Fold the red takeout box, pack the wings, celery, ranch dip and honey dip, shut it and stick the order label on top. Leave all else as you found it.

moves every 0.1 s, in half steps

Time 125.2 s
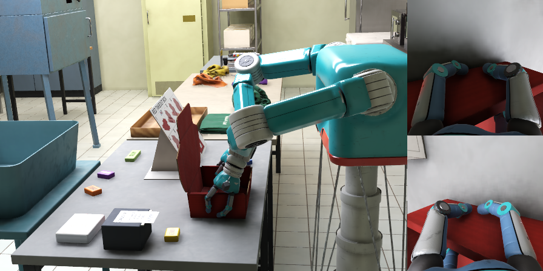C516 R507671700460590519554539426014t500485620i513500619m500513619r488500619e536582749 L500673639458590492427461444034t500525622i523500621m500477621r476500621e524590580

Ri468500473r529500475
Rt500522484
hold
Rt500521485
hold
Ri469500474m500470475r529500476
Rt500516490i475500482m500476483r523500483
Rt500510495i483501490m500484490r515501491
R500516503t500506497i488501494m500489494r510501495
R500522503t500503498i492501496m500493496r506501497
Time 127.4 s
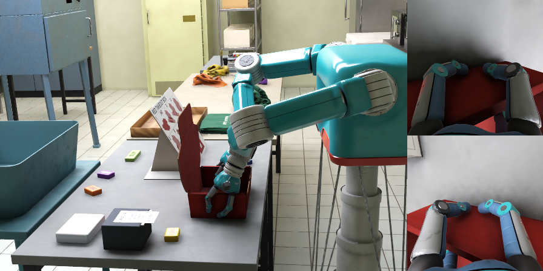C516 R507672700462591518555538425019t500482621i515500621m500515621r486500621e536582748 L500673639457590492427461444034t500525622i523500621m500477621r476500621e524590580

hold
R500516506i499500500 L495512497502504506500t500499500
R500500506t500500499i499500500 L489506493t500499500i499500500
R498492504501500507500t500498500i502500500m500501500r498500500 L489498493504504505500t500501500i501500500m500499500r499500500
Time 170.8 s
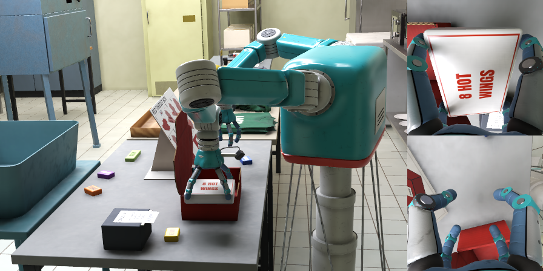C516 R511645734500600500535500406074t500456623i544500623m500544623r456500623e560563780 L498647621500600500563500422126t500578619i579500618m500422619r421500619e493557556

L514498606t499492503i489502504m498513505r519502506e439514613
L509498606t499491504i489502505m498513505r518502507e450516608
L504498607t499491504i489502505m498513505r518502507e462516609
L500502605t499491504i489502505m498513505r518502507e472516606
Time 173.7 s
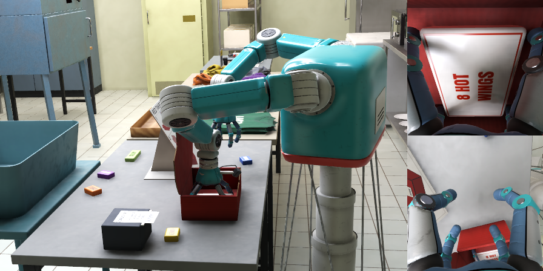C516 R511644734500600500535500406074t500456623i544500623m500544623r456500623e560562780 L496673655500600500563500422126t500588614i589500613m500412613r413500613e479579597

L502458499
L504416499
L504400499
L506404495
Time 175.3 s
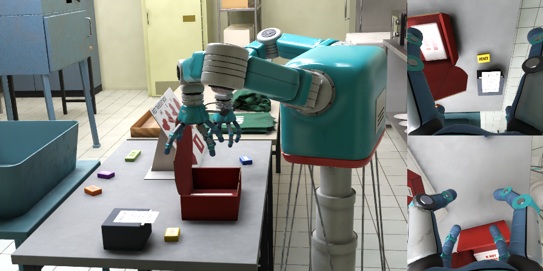C516 R511644734500600500535500406074t500456623i544500623m500544623r456500623e560563780 L486611611500600500554500416126t500588614i588500614m500412614r413500613e508546544

L427446449498508501500
L421448454498506501500
L418452459500506500500
L415454465500506500500e486490515
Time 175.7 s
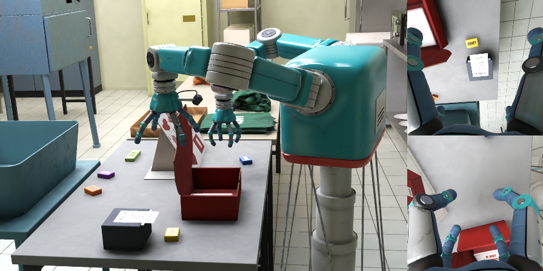C516 R511644734500600500535500406074t500456623i544500623m500544623r456500623e560563780 L471602602500600501550501413126t500588614i588500614m500412614r413500613e511545541

L412456467498506501500e478488524
L417458474498506501500
L449474483
hold
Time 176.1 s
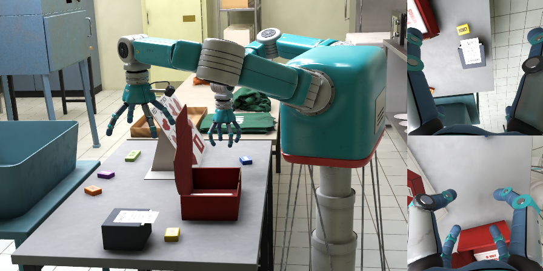C516 R511645734500600500535500406074t500456623i544500623m500544623r456500623e560563780 L454594596501600500547500411126t500588614i588500614m500412614r413500613e507544546

hold
hold
hold
hold
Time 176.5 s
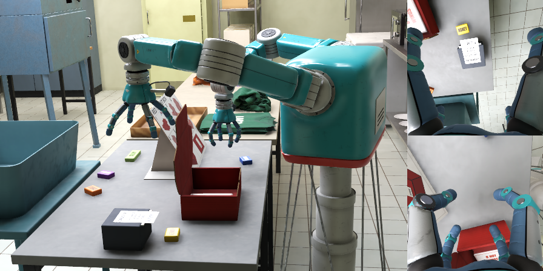C516 R511644734500600500535500406074t500456623i544500623m500544623r456500623e560563780 L454594596500600500547500411126t500588614i588500614m500412614r413500613e507544546

B500500498
B501500494
B502500486
B503500477
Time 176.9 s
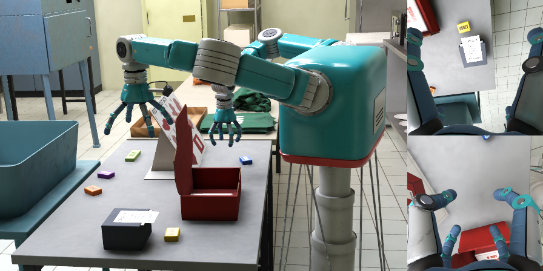C516 R512645736500600500533500406074t500456623i544500623m500544623r456500623e561563780 L452594600500600500544500410126t500588614i588500614m500412614r413500613e504544548

L501496502 B503499470
B504498464
R501498502 B505497459
B506495454
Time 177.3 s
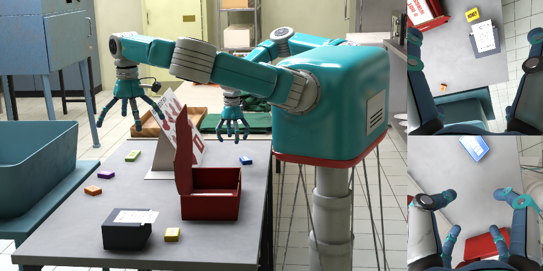C516 R520644746500600500522500402074t500456623i544500623m500544623r456500623e573563783 L444594617500600500534500406126t500588614i588500614m500412614r413500613e491544558

L500500503 B507494449
B508492446
R501498502 B508490444
B509488441
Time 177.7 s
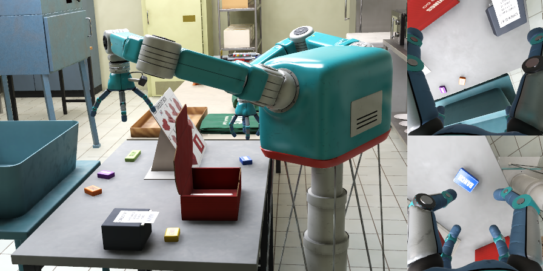C516 R532644757500600500505500400074t500456623i544500623m500544623r456500623e592563785 L435594643500600500517500402126t500588614i588500614m500412614r413500613e470544580

B510486438
B511484436
L500498503 B512482436
B513479437
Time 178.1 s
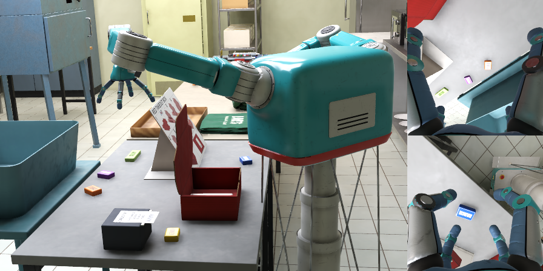C516 R553644770500600500481500402074t500456623i544500623m500544623r456500623e618563783 L431594683500600500493500400126t500588614i588500614m500412614r413500613e449544613

B513477440
B512474440
B512472440
B511469441
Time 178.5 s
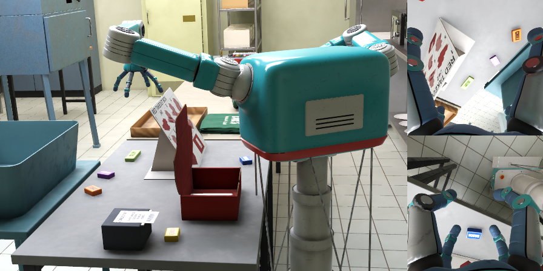C516 R578644780500600500454500411074t500456623i544500623m500544623r456500623e642563776 L437594730500600500466500406126t500588614i588500614m500412614r413500613e436544653

L501498502 B511467442
B510464444
B509462446
R502498499 B509459449
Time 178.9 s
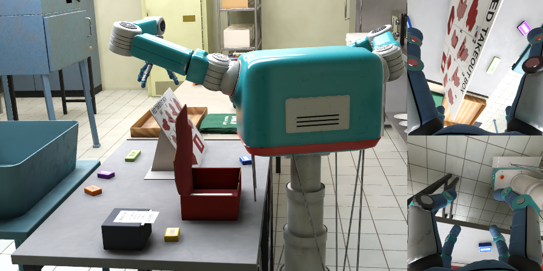C516 R599644783500600500437500422074t500456623i544500623m500544623r456500623e662563764 L450594763500600500447500415126t500588614i588500614m500412614r413500613e434544693

B509457453
L502498499 B507455457
B506453461
B505450468
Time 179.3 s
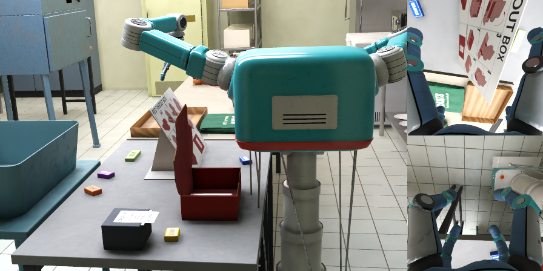C516 R620644782500600500422500438074t500456623i544500623m500544623r456500623e677563751 L471594795500600500430500429126t500588614i588500614m500412614r413500613e438544727

B504448473
B503446478
R500498500 L499496498 B502445485
L497496497 B502443493
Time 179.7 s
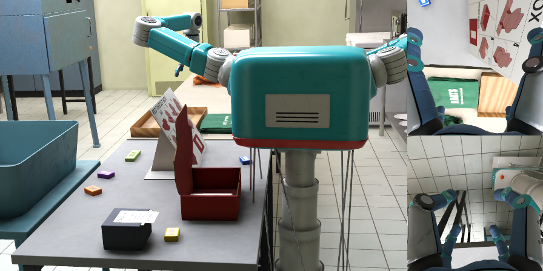C516 R631645781500600500415500447074t500456623i544500623m500544623r456500623e684563741 L484594810500600500422500437126t500588614i588500614m500412614r413500613e445544748

B501442495
B501441497
B501442487
L502498499
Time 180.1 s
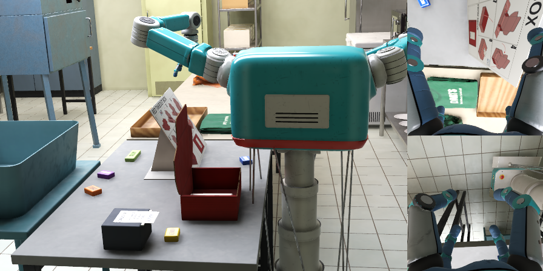C516 R629644780500600500416500446074t500456623i544500623m500544623r456500623e684563742 L482594808500600500423500436126t500588614i588500614m500412614r413500613e444544747

hold
hold
hold
hold
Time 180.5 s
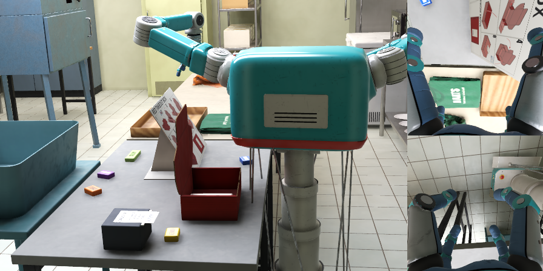C516 R632644779500600500414500449074t500456623i544500623m500544623r456500623e685563739 L486594810500600500421500438126t500588614i588500614m500412614r413500613e446544750

hold
hold
L499498498
hold
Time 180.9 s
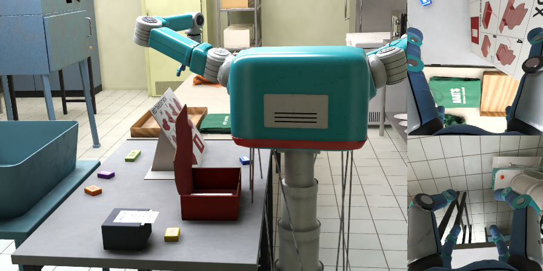C516 R632645779500600500414500449074t500456623i544500623m500544623r456500623e685563739 L486594810500600500421500438126t500588614i588500614m500412614r413500613e446544750

hold
L457496502t500491506i491500506m500507505r507500506 B500500500
L415494505t500487508i486500508m500512508r512500508
L401492501503502500500t500487508i486500508m500512508
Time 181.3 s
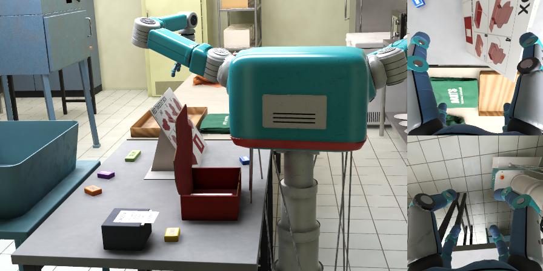C516 R633644776500600500413500450074t500456623i544500623m500544623r456500623e686563735 L476593811500600500420500440126t500578620i579500619m500419619r419500619e444545749

R490496503500498500500 L387494500503498500500t500489505i487500505m500512506r512500506
R491500508500498500500 L386504502502498499500t500492502i489500502m500513503r511500503
R497496500 L396508502t500494501i489500501m500512502r510500502
R503496492 L407514505503500500500t500496500i487500500m500513500r512500501
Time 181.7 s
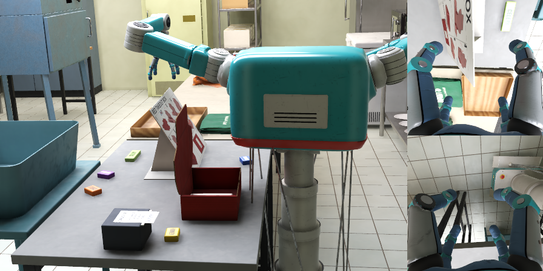C516 R631644779500600501415500448074t500456623i544500623m500544623r456500623e684563739 L451595811501600502422502438120t500568623i564500623m500435623r433500623e439547740

R506498495 L412526514504500502500t500497500i495500500m500510500r512500500
L416540516t500495500i495500500m500504500r506500500
R502498499500502500500 L420548511503502500500t500491500i497500500m500503500r505500500
L428560501t500499501i493500501m500505501r505500501
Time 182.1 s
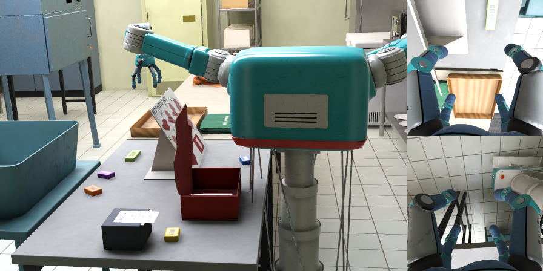C516 R632645779500600500414500448074t500456623i544500623m500544623r456500623e685563739 L434603815501600503421503438107t500562624i558500623m500441623r441500623e438549740

L437572494504500502500t500496501i487500501m500513501r512500501
L450580488t500497499i499500500m500501500r501500500
L461584478504500499500i503500500
L470586468504500499500t500498499i506500499m500494499
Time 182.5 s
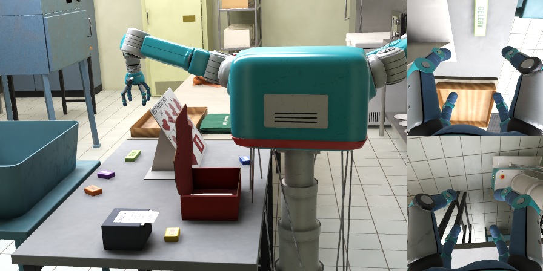C516 R632645779500600500414500449074t500456623i544500623m500544623r456500623e685563739 L423621812501600505421504439098t500558623i553500624m500447624r446500623e437553739

R500496497 L475586461
L480582454503500500500
L481580447i501500500r499500500
L482576439503500500500
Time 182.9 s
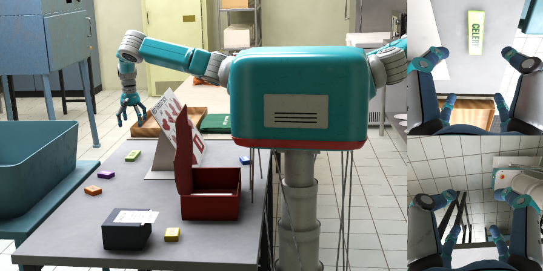C516 R632645779500600500414500449074t500456623i544500623m500544623r456500623e685563739 L417640802501600507421505439100t500557623i556500623m500443623r444500623e435555735

L483568441
L489540462502500499500
L497512487
L502498499
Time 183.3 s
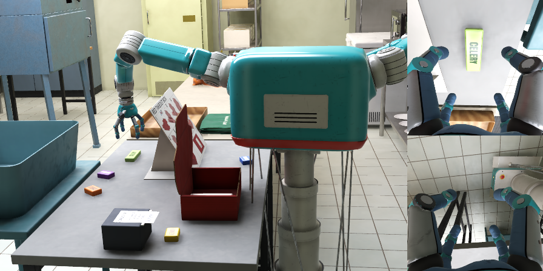C516 R632644779500600500414500449074t500456623i544500623m500544623r456500623e685563739 L415650794502600509421506439100t500557623i557500623m500443623r444500623e434555733

hold
hold
hold
L501498502
hold
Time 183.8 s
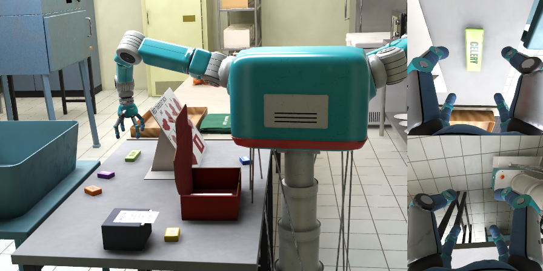C516 R632645779500600500414500449074t500456623i544500623m500544623r456500623e685563739 L416650794501600508421506439100t500557623i557500623m500443623r444500623e434555733

hold
hold
L503540500494500502500
L504580502488502502500
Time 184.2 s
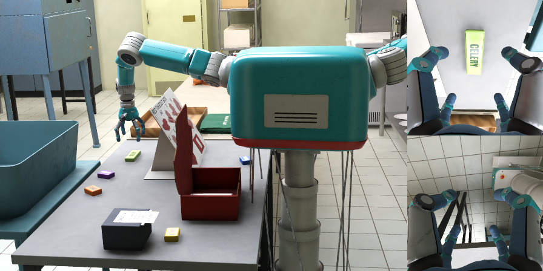C516 R632644779500600501414500449074t500456623i544500623m500544623r456500623e685563739 L416656794501600505421504439100t500557623i557500623m500443623r444500623e434557736

L504590502488502502500
L503580500491502502500
L502564499
L500550497
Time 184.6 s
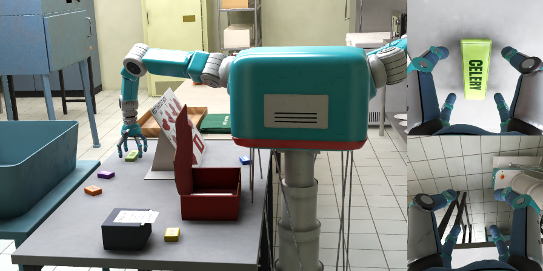C516 R632644779500600500414500449074t500456623i544500623m500544623r456500623e685563739 L416673794500600500420500440101t500557623i557500623m500443623r444500623e437568746

L500528497
hold
hold
Lt500494500i494500500m500505500r505500500
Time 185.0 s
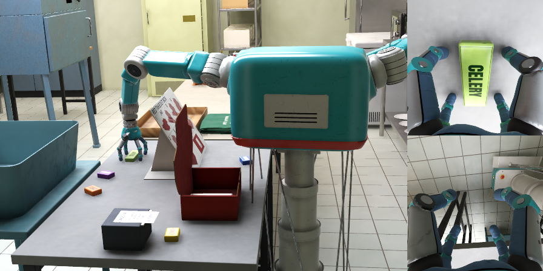C516 R632644779500600500414500449074t500456623i544500623m500544623r456500623e685563739 L416675794500600500420500440100t500557623i557500623m500443623r443500623e437571747

hold
Lm500505500
Li494500501m500505500r505500500
Li493500501m500505500r505500500
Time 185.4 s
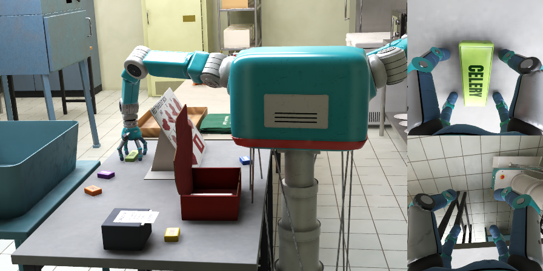C516 R632645779500600500414500449074t500456623i544500623m500544623r456500623e685563739 L416675794500600500420500440090t500552623i554500623m500449623r448500623e437571747

Lt500498500m500506500r505500500
Lt500498500m500505500r505500500
Lt500497500m500505500r505500500
Lt500497500m500505500r505500500
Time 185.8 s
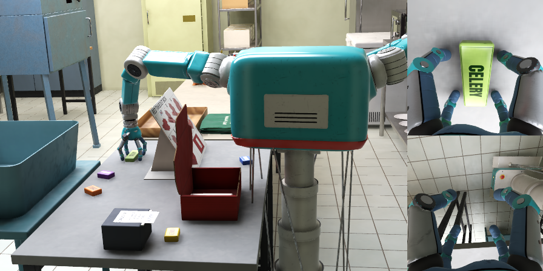C516 R632645779500600500414500449074t500456623i544500623m500544623r456500623e685563739 L416675794500600500420500440082t500549623i553500623m500454623r453500623e437571747

Lt500497500m500505500r505500500
Lt500497500i499500500m500505500r505500500
Lt500497500m500505500r505500500
Lt500496500m500505500r505500500
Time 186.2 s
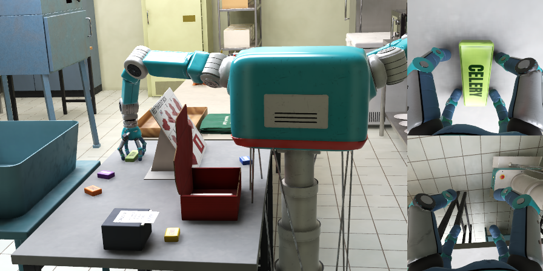C516 R632645779500600500414500449074t500456623i544500623m500544623r456500623e685563739 L416675794500600500420500440073t500546623i553500623m500459623r457500623e437571747

Lt500495500m500505500r505500500
Lt500495500m500505500r505500500
Lt500495500m500505500r505500500
Lt500495500m500505500r505500500
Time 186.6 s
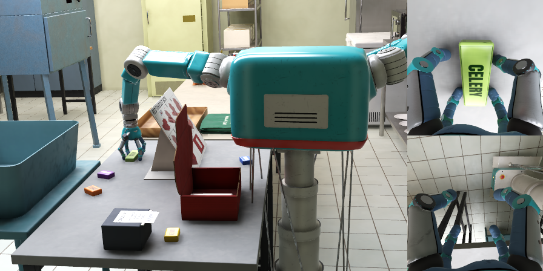C516 R632645779500600500414500449074t500456623i544500623m500544623r456500623e685563739 L416675794500600500420500440064t500541623i553500623m500463623r462500623e437571747

L500502500t500495500m500505500r505500500
Lt500495500m500500501r500500501
Lt500495500m500499500r499500500
Lt500495500
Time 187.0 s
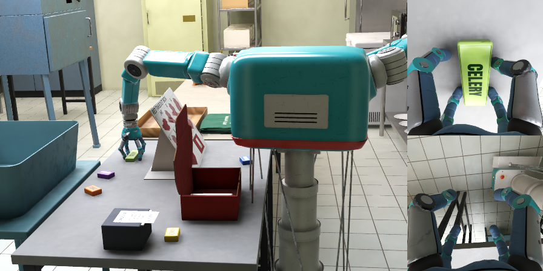C516 R632644779500600501414500449074t500456623i544500623m500544623r456500623e685563739 L416675794500600500420500440059t500537623i553500623m500464623r463500623e437571747

Lt500495500
Lt500495500
Lt500495500
Lt500494499
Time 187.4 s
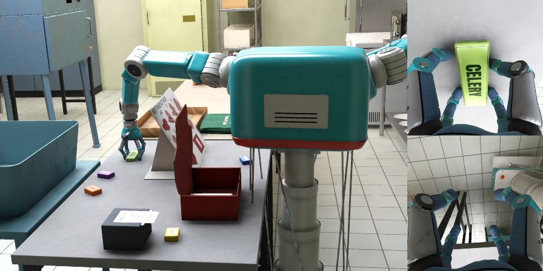C516 R632644779500600501414500449074t500456623i544500623m500544623r456500623e685563739 L416675794499600500420499440057t500534623i553500623m500463623r462500623e437571747

hold
Lt500494500
Lt500499500i497500501m500501500r502500500
Lt500496499i489500501m500508499r509500499
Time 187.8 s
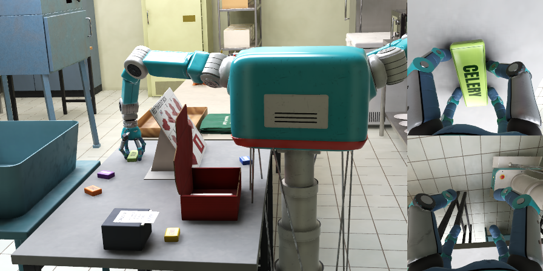C516 R632644779500600500414500449074t500456623i544500623m500544623r456500623e685563739 L416675794499600500420500440053t500529623i553500623m500463623r463500623e437571747

Lt500492497i483500500m500515497r515500497
Lt500490496i479500498m500518495r517500495
Li483500499
Li487500499m500517495
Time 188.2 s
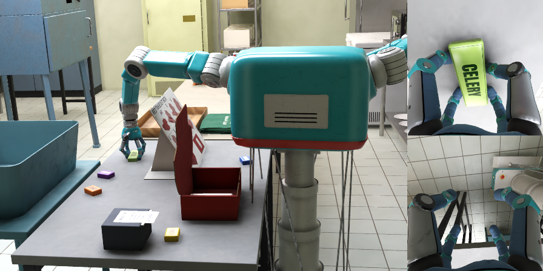C516 R632644779500600500414500449074t500456623i544500623m500544623r456500623e685563739 L417675794500600500420500440048t500526622i546500623m500465623r467500622e437571747

Lm500516496
hold
Lm499516496
hold
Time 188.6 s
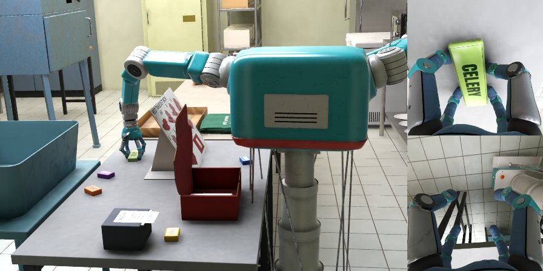C516 R632644779500600500414500449074t500456623i544500623m500544623r456500623e685563739 L416675794500600500420500440048t500526622i546500623m500465623r467500622e437571747

L500484500
L498454501t500493498m499516496
L501420504m499516496
L509398511m498516496r514499496
